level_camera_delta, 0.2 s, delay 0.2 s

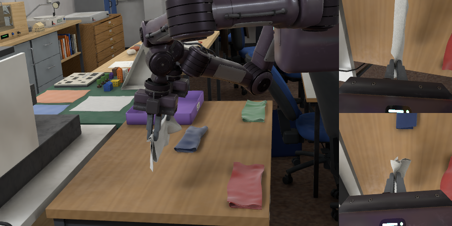R -41 448 1454, -16 99 3, 97 17 -20, 5. L -76 447 1278, -16 99 4, 96 17 -20, 7. Base. Camera 618, -2 29 96, 100 7 0

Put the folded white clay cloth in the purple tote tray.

R499500499500500500495 L499501497500500500499 B501479492
